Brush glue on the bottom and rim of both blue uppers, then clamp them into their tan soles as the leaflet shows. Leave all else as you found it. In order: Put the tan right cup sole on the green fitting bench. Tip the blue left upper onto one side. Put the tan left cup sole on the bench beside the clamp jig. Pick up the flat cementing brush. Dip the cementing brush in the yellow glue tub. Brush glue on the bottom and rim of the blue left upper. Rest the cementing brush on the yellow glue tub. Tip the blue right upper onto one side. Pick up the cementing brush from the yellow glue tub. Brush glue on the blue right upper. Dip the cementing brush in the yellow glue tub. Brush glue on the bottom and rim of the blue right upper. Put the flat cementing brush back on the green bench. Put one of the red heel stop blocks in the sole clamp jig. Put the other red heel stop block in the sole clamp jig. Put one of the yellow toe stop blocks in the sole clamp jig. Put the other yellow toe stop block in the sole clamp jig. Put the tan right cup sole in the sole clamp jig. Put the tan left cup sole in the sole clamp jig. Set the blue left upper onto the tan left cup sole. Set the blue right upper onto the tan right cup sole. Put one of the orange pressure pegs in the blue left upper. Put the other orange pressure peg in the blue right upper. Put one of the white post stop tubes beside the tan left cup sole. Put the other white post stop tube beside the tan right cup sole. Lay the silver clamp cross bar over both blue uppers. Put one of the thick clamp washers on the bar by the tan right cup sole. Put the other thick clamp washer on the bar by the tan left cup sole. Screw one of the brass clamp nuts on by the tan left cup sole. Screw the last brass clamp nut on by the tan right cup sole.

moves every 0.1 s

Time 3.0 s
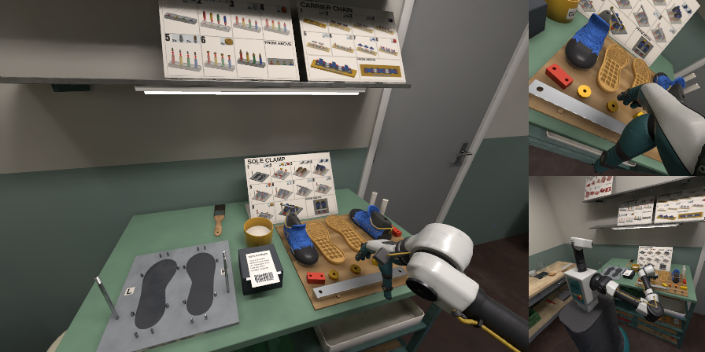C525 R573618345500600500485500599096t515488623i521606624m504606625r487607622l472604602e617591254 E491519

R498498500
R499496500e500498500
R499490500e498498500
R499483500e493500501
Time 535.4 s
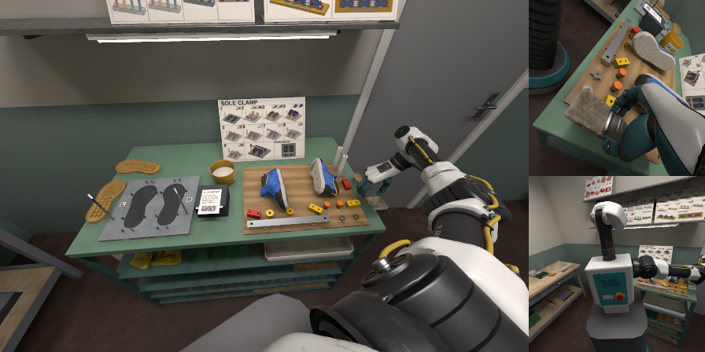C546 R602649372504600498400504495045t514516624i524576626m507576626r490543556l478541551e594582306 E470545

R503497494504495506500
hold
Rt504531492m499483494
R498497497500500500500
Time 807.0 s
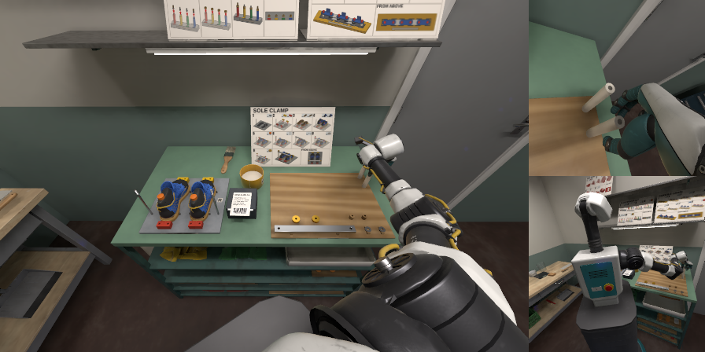C545 R616650407500600500564500577038t515520625i523573625m507574625r490540566l479539559e584597307 E470545

hold
hold
Rt500505500i500495500m500496500
hold
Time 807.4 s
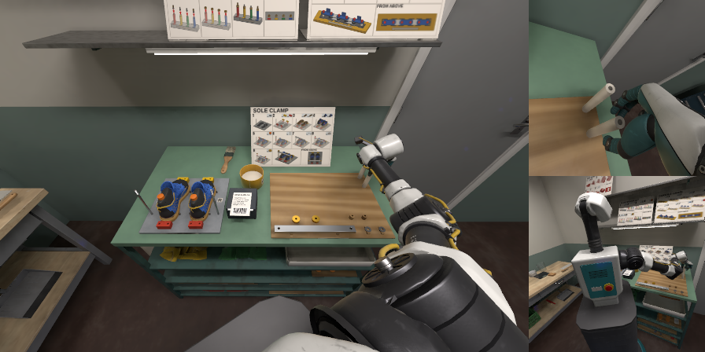C545 R616650407500600500564500577034t515522625i523571625m507572625r490540566l479539559e584597307 E470545

Rt500505500i500495500m500496500
Rt500505500i500495500m500496500
Rt500504500i500495500m500496500
Rt500504500i500495500m500496500
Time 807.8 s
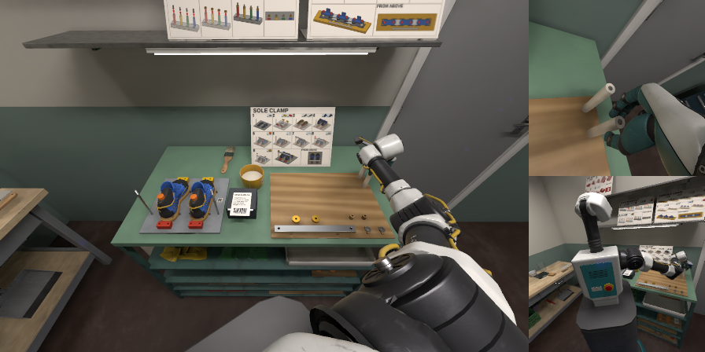C545 R616650407500600500564500577022t515528625i523564625m507567625r490540566l479539559e584597307 E470545

Rt500505500i500495500m500496500
Ri500495500m500496500
Rt499505500i500495500m500496500
Rt499500500i500499500m500495501
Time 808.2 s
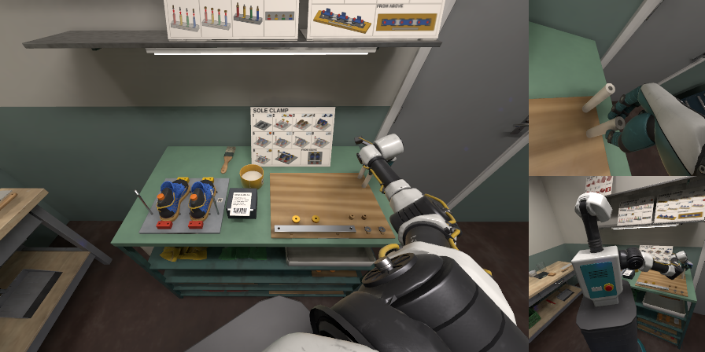C545 R616650407500600500564500577015t515531625i524560626m507562625r490540566l479539559e584597307 E470545

Rm500495500
Rt501505499i500496499m500499500
Rt501513497i499493498m499498498r500500498l500500499
Rt501514496r500500497l501500497
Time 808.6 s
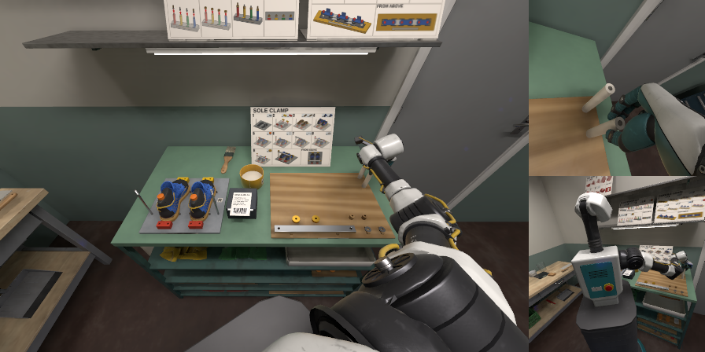C545 R616650407501600500564500577013t515532625i524559626m506561625r490540565l479539559e584597307 E470545

Rt501514496i499493498m499496498
Rm500494498r500500497l501501497
Ri498492497m500494497r500500497l501500497
Rt502513496
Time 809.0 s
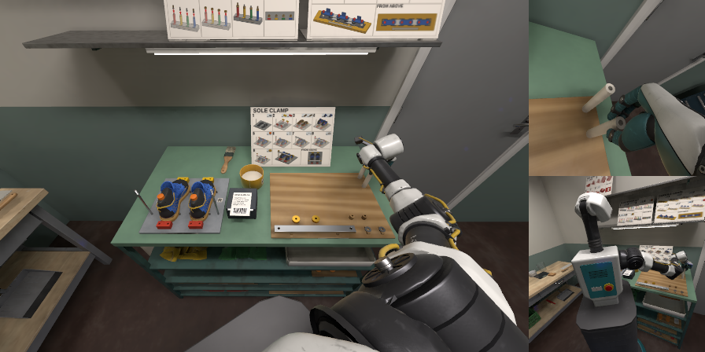C545 R616650407500600500564500577012t514533625i524559626m506561625r490540561l480539555e584597307 E470545

Rr500500497l500500498
hold
Ri499494498r500501497l500501498
hold
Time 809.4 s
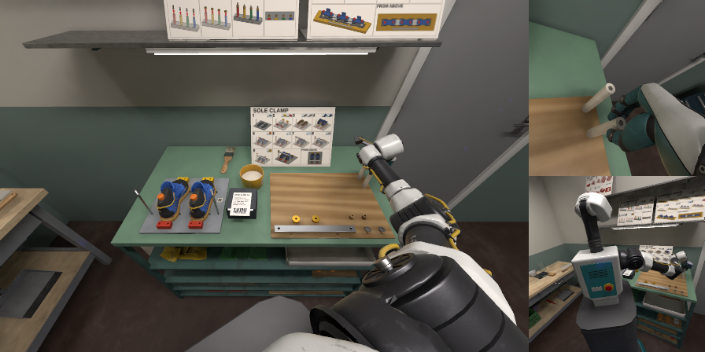C545 R616650407500600500564500577012t514533624i524559625m506561625r491541558l479540553e584597307 E470545

hold
R496484498i499493498r499501498l500501499
R490471499499498500500
R471467501498494501500t503513496
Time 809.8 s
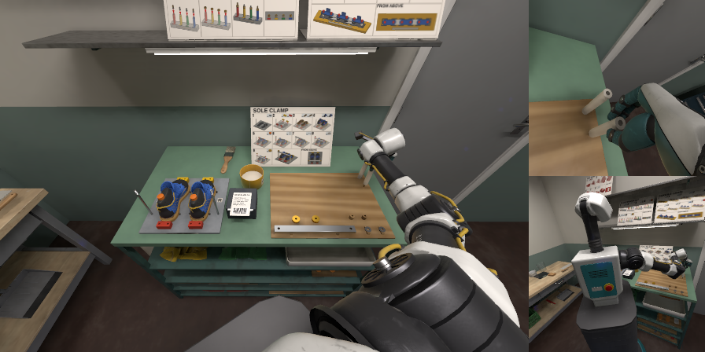C545 R613644407501600499563500578011t514533624i524559626m506561625r490542557l479541551e586595306 E470545

R450474502497489501500r500501499l500501499
R438478501497486501500t502512496
R435479500497486501500t502514495i498492497r500501499
R435479497497486501500t502516495i498491497m500493497
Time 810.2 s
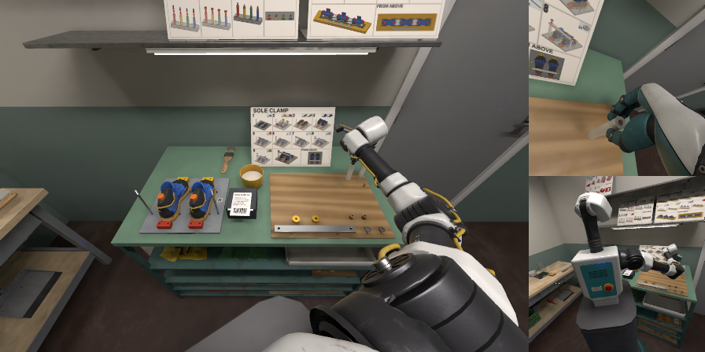C545 R588635408500600495547504588011t515534624i524558625m506561625r490543556l478542551e585596307 E470545

R435480496498485501500t502517494m500492497
R435480495498485502500
R436479495499485502500i498491497
R435479496500485502500
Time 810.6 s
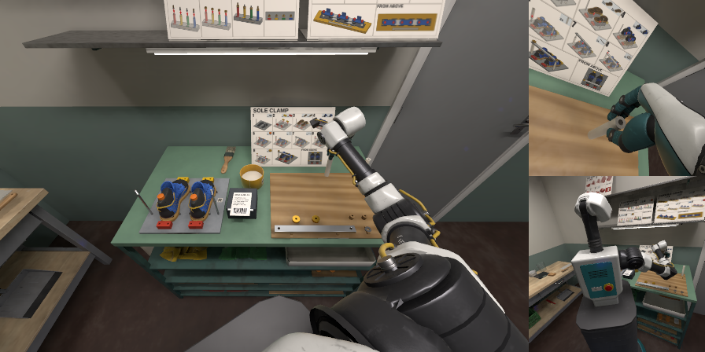C545 R562627406499600494527506596011t515534624i524558626m506561625r490543556l478542551e576602310 E470545

R435479496501485502500t502514496i498492497m500493497
R436479496501486502500t502512496
R436479496501486502500t502512497i498493498m500494498
R436479497501486502500
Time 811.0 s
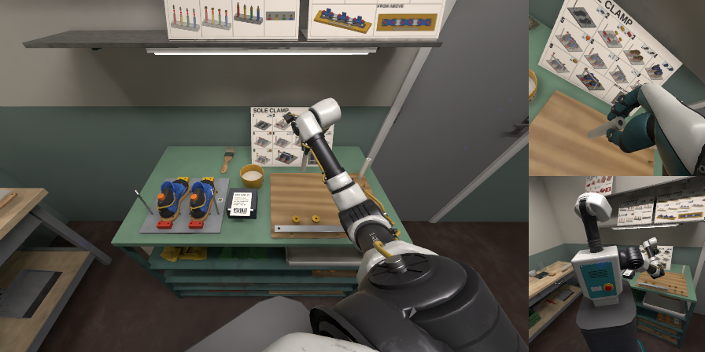C545 R535619405498600495506505600012t514533624i524558626m507561625r490543556l478542551e558609315 E470545

R436479496501486501500
R436478496501486501500
R436479495501486502500
R437480495500486501500
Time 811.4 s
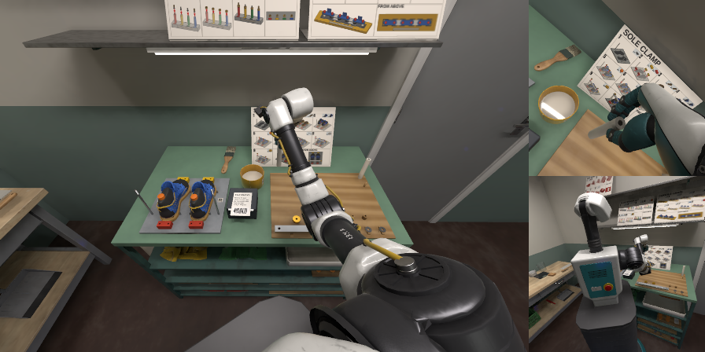C545 R509611403497600496486504599012t514533625i524558626m507561625r490543556l478542551e535609320 E470545

R436480495500485501500
R436479496500486501500
R436479495501486501500
R436479495501486501500
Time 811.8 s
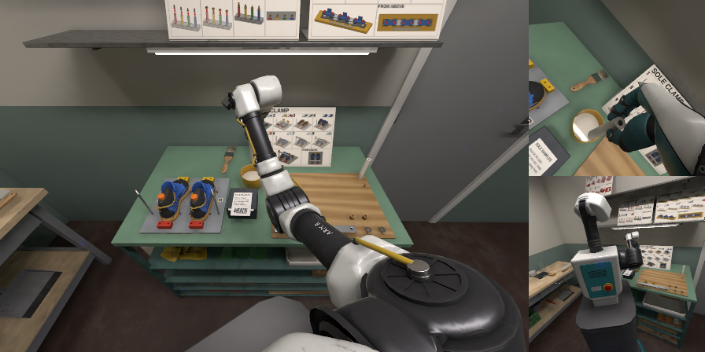C545 R482603402497600495466504594012t514533625i524558626m507561625r490543556l478542551e512603321 E470545

R437480496501486502500
R437479496502486502500
R440480494502486502500t503513496i499492497
R450483494502489502500t503515495m499493497
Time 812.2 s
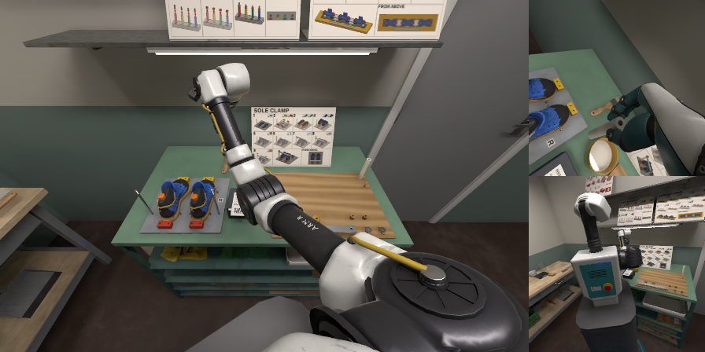C545 R457596401496600496447501585011t515533625i524558626m507561625r490543556l478542551e496592321 E470545

R464487494502492501500t503517494i498491496m499492496
R481492496501496501500
Rt502512497i498493498m500494498
Rm500495498
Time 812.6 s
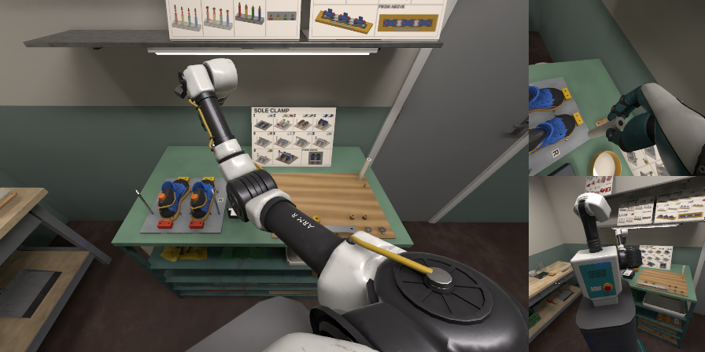C545 R450593400495600497443500582011t515533625i524558626m506561625r490543556l478542551e491587320 E470545

Rt502512496
R499498498
B501504505
B503515518
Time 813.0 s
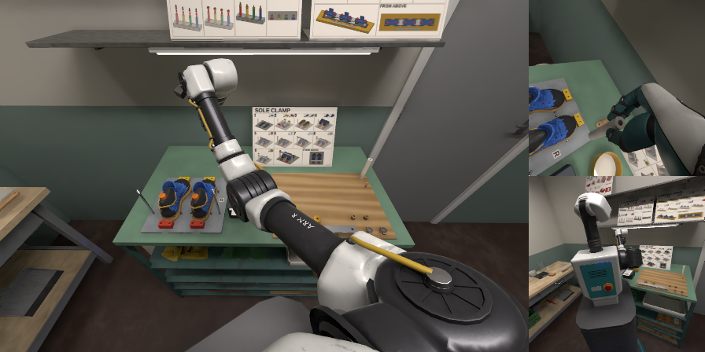C545 R449593400494600497443499582011t515533624i524558626m506561625r490543556l478542551e490587320 E470545

B505530535
B507542550
B509549559
B509551560
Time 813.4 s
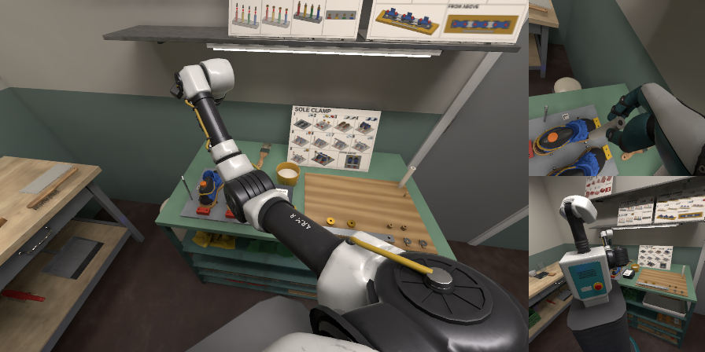C545 R448593399495600497443500582011t515533624i524558626m506561625r490543556l478542551e494587320 E470545

R503498499 B508546553
B506535541
B503519523
hold
